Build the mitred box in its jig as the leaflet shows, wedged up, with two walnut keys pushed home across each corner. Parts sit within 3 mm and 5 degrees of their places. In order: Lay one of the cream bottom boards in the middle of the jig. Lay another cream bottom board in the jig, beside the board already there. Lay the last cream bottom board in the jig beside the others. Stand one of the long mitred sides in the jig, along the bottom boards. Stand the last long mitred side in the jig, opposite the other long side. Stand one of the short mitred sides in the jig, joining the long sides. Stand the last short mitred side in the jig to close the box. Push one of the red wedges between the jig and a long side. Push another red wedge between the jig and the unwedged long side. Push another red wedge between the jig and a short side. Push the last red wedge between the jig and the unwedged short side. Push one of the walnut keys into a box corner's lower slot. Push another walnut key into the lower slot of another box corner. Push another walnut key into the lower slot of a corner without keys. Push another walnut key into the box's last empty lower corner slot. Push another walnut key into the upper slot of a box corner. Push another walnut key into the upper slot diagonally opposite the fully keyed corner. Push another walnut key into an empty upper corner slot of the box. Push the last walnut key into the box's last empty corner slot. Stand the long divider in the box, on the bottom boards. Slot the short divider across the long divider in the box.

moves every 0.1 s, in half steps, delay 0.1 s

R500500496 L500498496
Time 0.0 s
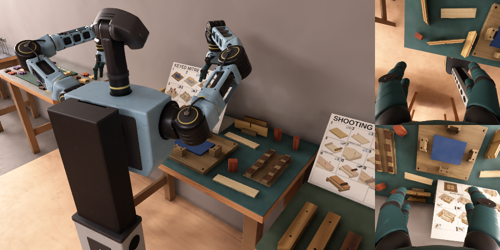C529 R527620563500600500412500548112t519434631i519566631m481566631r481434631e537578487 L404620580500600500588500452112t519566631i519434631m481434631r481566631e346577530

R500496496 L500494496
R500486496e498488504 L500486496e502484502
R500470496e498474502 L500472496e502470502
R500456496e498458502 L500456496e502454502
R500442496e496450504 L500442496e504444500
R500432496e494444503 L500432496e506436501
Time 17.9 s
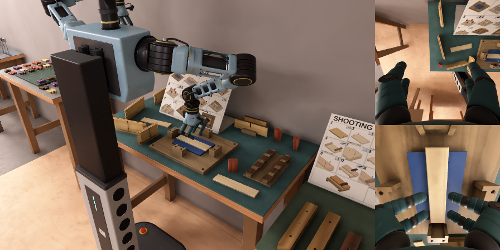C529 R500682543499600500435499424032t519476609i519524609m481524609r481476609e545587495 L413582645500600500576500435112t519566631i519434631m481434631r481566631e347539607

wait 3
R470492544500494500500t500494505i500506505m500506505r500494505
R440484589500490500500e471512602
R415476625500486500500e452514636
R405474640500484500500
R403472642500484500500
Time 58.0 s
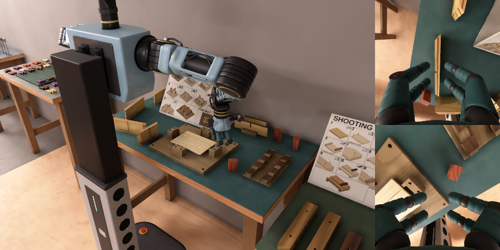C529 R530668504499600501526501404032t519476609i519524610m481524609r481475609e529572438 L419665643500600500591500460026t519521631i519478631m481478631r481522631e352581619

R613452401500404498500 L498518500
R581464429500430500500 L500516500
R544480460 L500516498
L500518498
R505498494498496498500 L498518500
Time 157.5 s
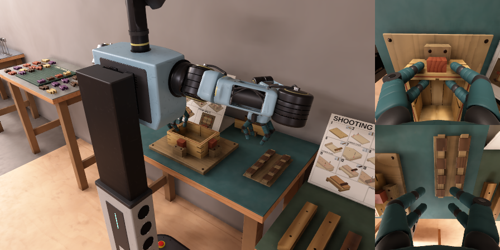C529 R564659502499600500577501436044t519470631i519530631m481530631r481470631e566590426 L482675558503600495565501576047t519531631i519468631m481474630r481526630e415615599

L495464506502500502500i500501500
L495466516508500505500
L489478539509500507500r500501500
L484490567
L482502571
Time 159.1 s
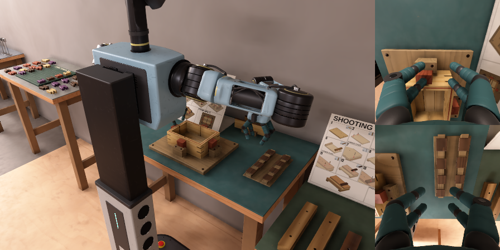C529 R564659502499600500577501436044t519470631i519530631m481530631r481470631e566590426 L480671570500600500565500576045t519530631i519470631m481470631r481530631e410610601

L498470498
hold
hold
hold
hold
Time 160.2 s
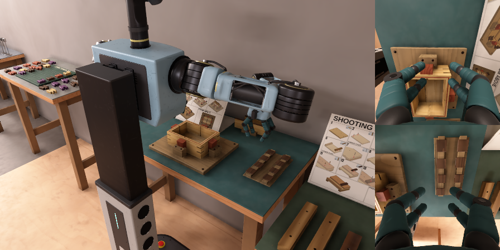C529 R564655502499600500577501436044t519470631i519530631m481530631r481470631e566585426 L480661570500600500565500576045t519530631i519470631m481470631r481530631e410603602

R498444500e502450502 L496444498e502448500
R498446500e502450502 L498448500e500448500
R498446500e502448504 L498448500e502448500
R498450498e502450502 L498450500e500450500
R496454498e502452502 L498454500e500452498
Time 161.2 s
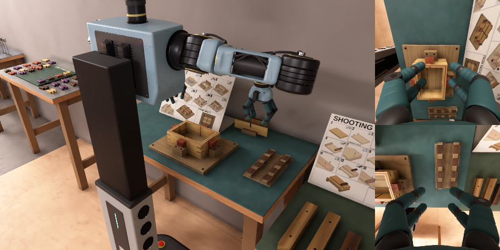C529 R564637501499600500577501436044t519470631i519530631m481530631r481470631e566567426 L480643570500600500565500576045t519530631i519470631m481470631r481530631e410585602

R498498500
hold
hold
B497507500
B493519501
B490527501
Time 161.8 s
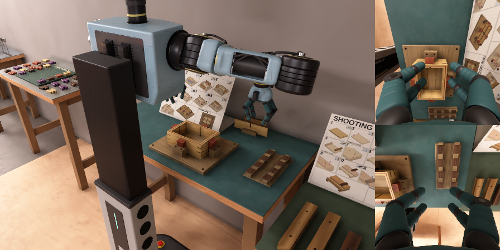C529 R563637502499600501577501436044t519470631i519530631m481530631r481470631e565567427 L479643571500600500565500576045t519530631i519470631m481470631r481530631e409585602

L484500505 B491523501
B495512500
R504502496500500500500
hold
hold
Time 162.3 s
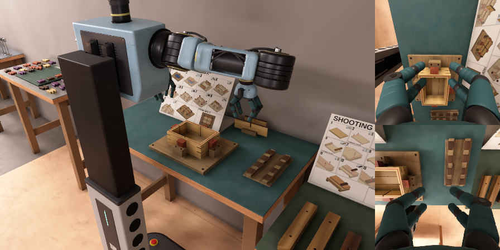C529 R554637506500600500577500436044t519470631i519530631m481530631r481470631e556567430 L469643574500600500565500576045t519530631i519470631m481470631r481530631e401585606

hold
hold
hold
hold
R502500498
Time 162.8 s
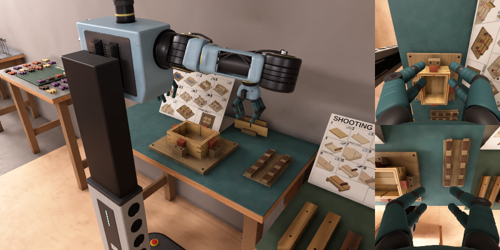C529 R553636506500600500577500436044t519470631i519530631m481530631r481470631e556567430 L469643574500600500565500576045t519530631i519470631m481470631r481530631e400585606

hold
hold
hold
hold
R501548484
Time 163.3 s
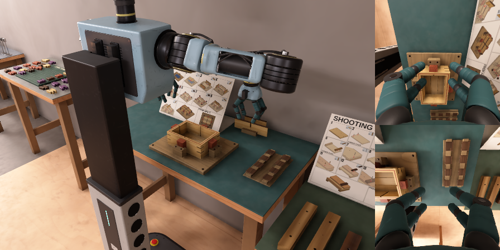C529 R555637505500600500577500436044t519470631i519530631m481530631r481470631e556567430 L470643574500600500565500576045t519530631i519470631m481470631r481530631e400585606

R511602467
R518642453
R521656448
R521656448500500498500
R518652449
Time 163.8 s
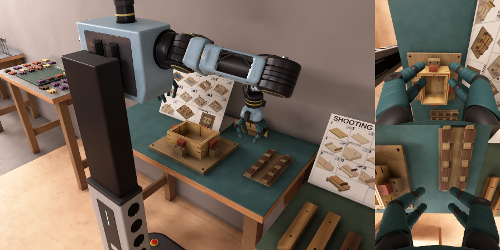C529 R558659499499600500577501436044t519470631i519530631m481530631r481470631e556570430 L470643574500600500565500576045t519530631i519470631m481470631r481530631e400585606

R511636461
R504616474
R499576486
R499540494
hold
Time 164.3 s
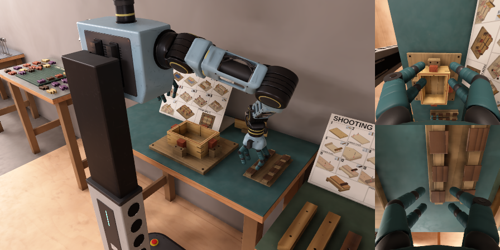C529 R560684493499600500577500436044t519470631i519530631m481530631r481470631e556579434 L470643574500600500565500576045t519530631i519470631m481470631r481530631e400585606

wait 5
R496498500
hold
R496498500
hold
hold
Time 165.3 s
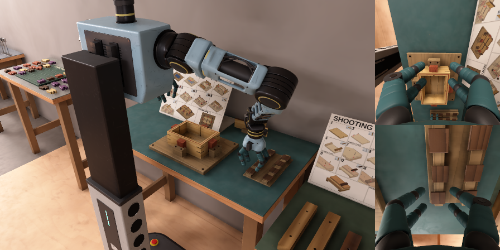C529 R560684493500600500577500436044t519470631i519530631m481530631r481470631e556579435 L470643574500600500565500576045t519530631i519470631m481470631r481530631e400585606

R498512500
R498524498
R498530498
R500528498
R498518498
hold
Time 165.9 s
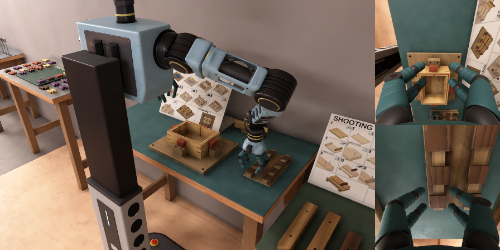C529 R560689493500600500577500436044t519470631i519530631m481530631r481470631e556582436 L470643574500600500565500576045t519530631i519470631m481470631r481530631e400585606

hold
hold
Rm500492500r500507500
Rm500493501r500507501
Rm500493501r500507501
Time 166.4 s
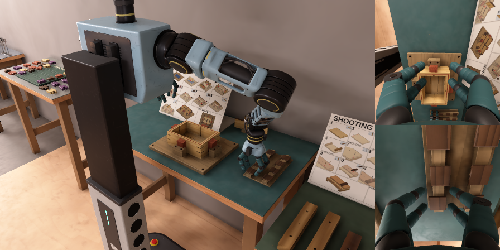C529 R560690492500600500577500436044t519470631i519530631m481525631r481474631e556582437 L470643574500600500565500576045t519530631i519470631m481470631r481530631e400585606

Rm500493501r500507501
Rm500492500r500508500
Rm500492500r500509500
R498500500m500490499r500510499
hold
Rr500509498
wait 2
R498498500
R498494500
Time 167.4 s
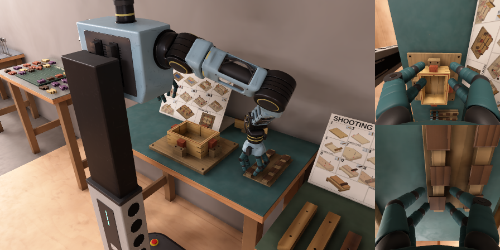C529 R560690492500600500577500436044t519470631i519530631m481523634r481477633e556582437 L470643574500600500565500576045t519530631i519470631m481470631r481530631e400585606

R498484500
R495472506500504500500
R482450543500524500500
R466434587500546500500e515504537
R453438628500564500500
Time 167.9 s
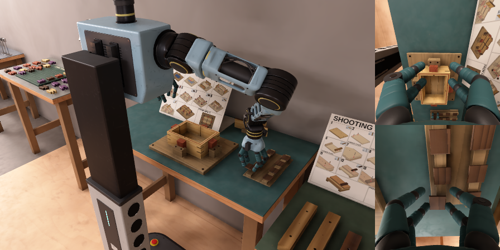C529 R558685496500600500572500431044t519470631i519530631m481523634r481477633e556581436 L470643574500600500565500576045t519530631i519470631m481470631r481530631e400585606

R445454652500572500500
R440470661500574500500
R440480663500572500500
R441490649500568500500
R445502628500558498500
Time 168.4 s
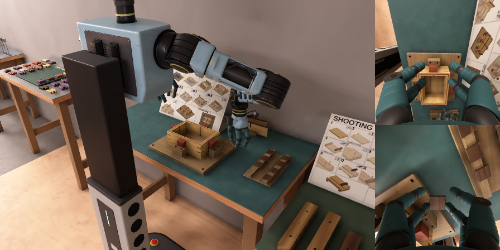C529 R548677527500600499530500405044t519470631i519530631m481523634r481477633e559590455 L470643574500600500565500576045t519530631i519470631m481470631r481530631e400585606

R449522584502540498500
R454538542
R469536513
hold
hold
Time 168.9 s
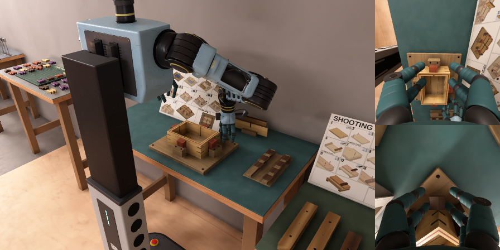C529 R539682541500600500508500400044t519470631i519530631m481523634r481477633e554598471 L470643574500600500565500576045t519530631i519470631m481470631r481530631e400585606

R498502496500500500500
hold
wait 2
R496500498
R494500497
R492498497
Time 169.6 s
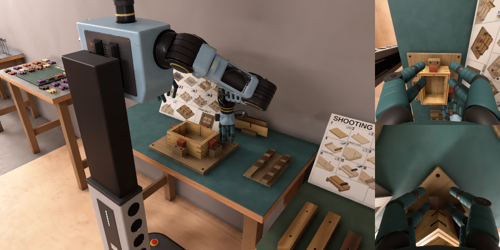C529 R538682541500600500508500400044t519470631i519530631m481523634r481477633e554599471 L470643574500600500565500576045t519530631i519470631m481470631r481530631e400585606

R492498497
R492498497
R492500497
R492500497
R492500497
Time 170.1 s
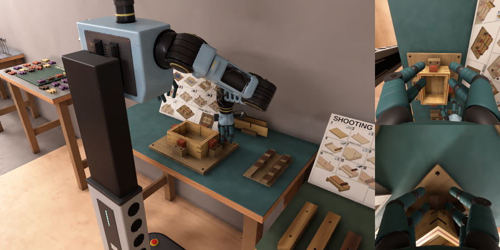C529 R537682541500600500508500400044t519470631i519530631m481523634r481477633e554599471 L470643574500600500565500576045t519530631i519470631m481470631r481530631e400585606

R492498499
R490498499
R488498499
R486500497
R486500497
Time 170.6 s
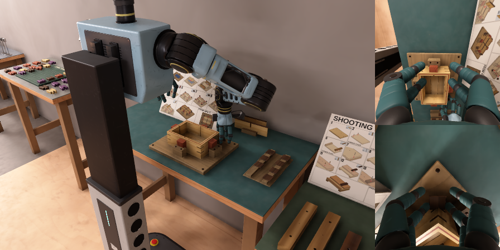C529 R535682541500600500508500400044t519470631i519530631m481523634r481477633e554600472 L470643574500600500565500576045t519530631i519470631m481470631r481530631e400585606

R486500497
R488500497
R490500499
hold
hold
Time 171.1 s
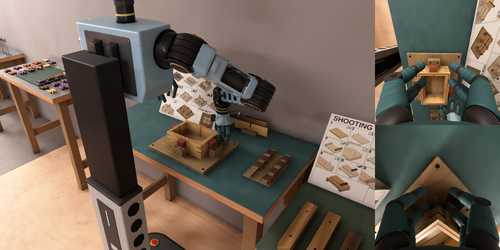C529 R533682540500600500508500400044t519470631i519530631m481523634r481477633e553600472 L470643574500600500565500576045t519530631i519470631m481470631r481530631e400585606

R498498498
hold
hold
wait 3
L457514528500492500500
R498500500 L417530559500484500500
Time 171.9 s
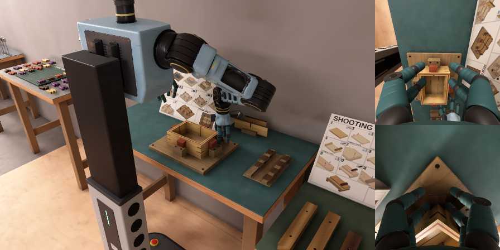C529 R533682540500600500508500400044t519470631i519530631m481523634r481477633e553600472 L469644575500600500564500577045t519530631i519470631m481470631r481530631e399585605

L382542582500478500500
L370546591500478500500
L367546593502478500500
L369546593502476500500
L370544591502476500500
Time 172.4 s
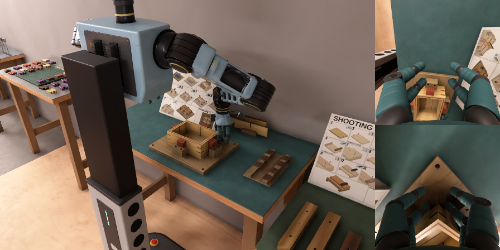C529 R533682540500600500508500400044t519470631i519530631m481523634r481477633e553600472 L444653593501600499551500586045t519530631i519470631m481470631r481530631e371575598

L376542588502476502500
L408530562
hold
L481504510
hold
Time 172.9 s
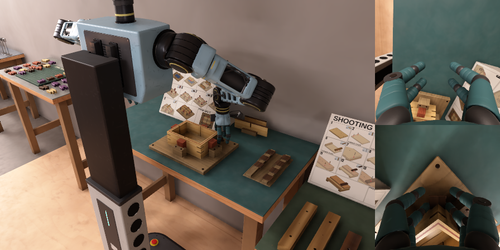C529 R533682541500600500508500400044t519470631i519530631m481523634r481477633e553600472 L428659605500600500542500591045t519530631i519470631m481470631r481530631e361568592

hold
hold
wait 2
L502498496
hold
hold
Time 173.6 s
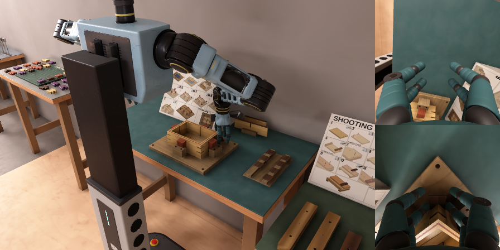C529 R533682541500600500508500400044t519470631i519530631m481523634r481477633e553600472 L427659605500600500542500591045t519530631i519470631m481470631r481530631e361568592

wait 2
Rm500495499r500504499
Rm500499500r500499500
R500498498t500498500i500502500m500502500r500498500
R502494498t500495500i500505500m500504500r500496500
R504484498t500498500i500502500
R508468497500498500500t500502500i500498500m500505499r500495499
R521436492500494500500m500507498r500493498
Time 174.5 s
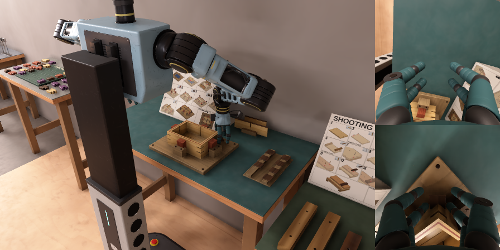C529 R534681541500600500508500400050t519467631i519533631m481527634r481473633e554599471 L428659605500600500542500591045t519530631i519470631m481470631r481530631e361568592

R538410481500486500500m500505498r500496498
R565416464500470500500m500502498
R591442444500452500500m500499499r500501499
R611484429500440500500
R619516422500436502500
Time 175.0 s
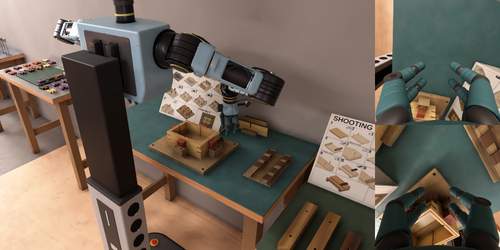C529 R543668536500600500522500403044t519470631i519530631m481531632r481469631e559591464 L428659605500600500542500591045t519530631i519470631m481470631r481530631e361568592

R622534418498436500500
R622542416498436500500
R617546420500436500500
R607550427500442500500
R577560446500458498500
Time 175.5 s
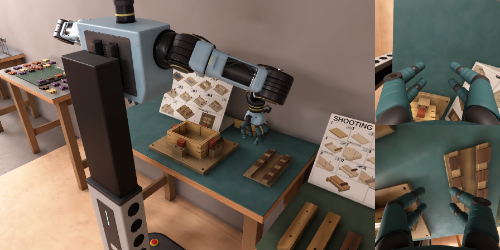C529 R568674520499600500563500422044t519470631i519530631m481531631r481470631e560585452 L428659605500600500542500591045t519530631i519470631m481470631r481530631e361568592

R545564468500476498500
R519550486
hold
hold
hold
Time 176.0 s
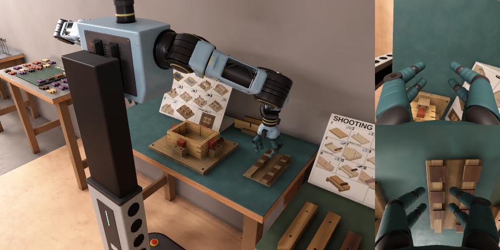C529 R578684513499600500577500436044t519470631i519530631m481531631r481470631e559588452 L428659605500600500542500591045t519530631i519470631m481470631r481530631e361568592

L498500498
hold
R498506498
R498520500
R498528498
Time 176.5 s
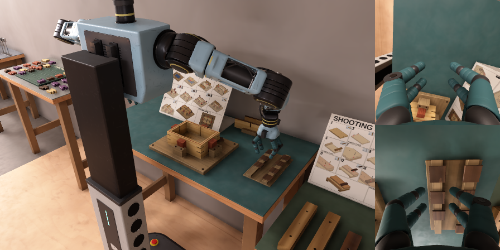C529 R578685513500600500577500436044t519470631i519530631m481531631r481470631e559588452 L428659605500600500542500591045t519530631i519470631m481470631r481530631e361568592

R498530498502498498500
R500522498
R500514498
R498506500500500500500
hold
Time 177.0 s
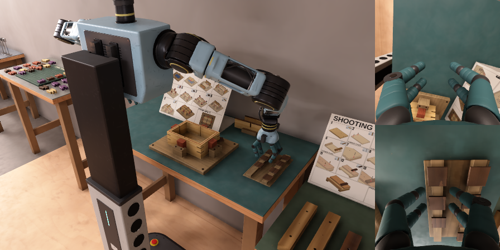C529 R578690513500600500577500436044t519470631i519530631m481531631r481470631e558590454 L428659605500600500542500591045t519530631i519470631m481470631r481530631e361568592

hold
R500498498
Rm500492500r500508500
Rr500508501
Rm500491500r500508501
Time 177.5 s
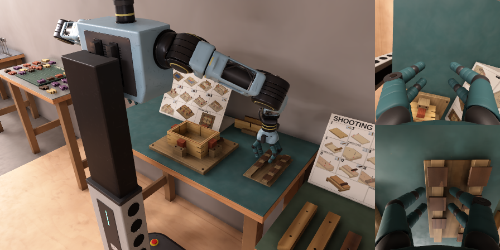C529 R578690514500600500577500436044t519470631i519530631m481527632r481473631e558591454 L428659605500600500542500591045t519530631i519470631m481470631r481530631e361568592

Rm500491500r500508500
Rm500492500r500509500
Rm500491500r500510499
Rm500490499
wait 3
R498498498
R498494498
R498484498
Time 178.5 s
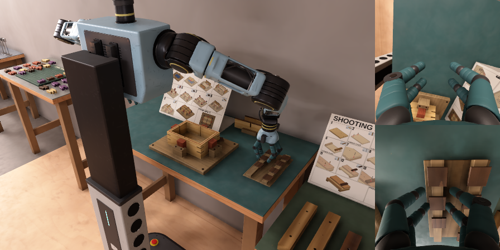C529 R578690513500600500577500436044t519470631i519530631m481523634r481477633e558591454 L428659605500600500542500591045t519530631i519470631m481470631r481530631e361568592

R494474503
R461458531500492500500
R424444562500482500500
R394436585500476500500
R381432594500472500500e508498551
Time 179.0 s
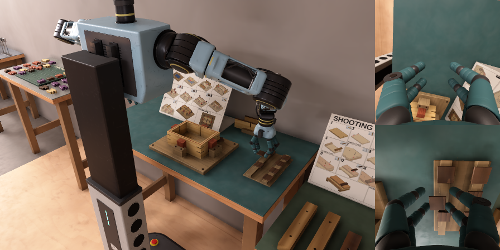C529 R571683519500600500581500441044t519470631i519530631m481523634r481477633e559589455 L428659605500600500542500591045t519530631i519470631m481470631r481530631e361568592

R379432596500472500500
R379430596500472500500
R381432596500472502500
R381432596500472502500
R379432596500472502500
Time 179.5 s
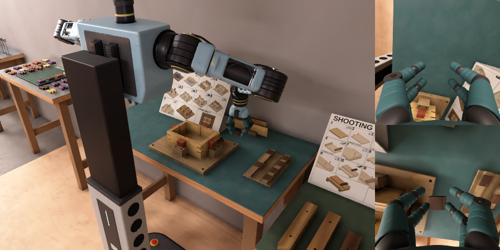C529 R546669540500600500591500458044t519470631i519530631m481523634r481477633e559590470 L428659605500600500542500591045t519530631i519470631m481470631r481530631e361568592

R379430596500472500500
R379430596500472500500
R379432596502474500500
R379438594502474500500
R384450590502472500500
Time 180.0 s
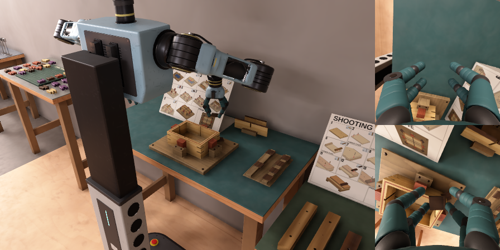C529 R524656558500600500597500475044t519470631i519530631m481523634r481477633e555590489 L428659605500600500542500591045t519530631i519470631m481470631r481530631e361568592

R394490583500472500500
R403538576500472502500
R414584567502472502500
R422612561502474502500
R433624550504476500500
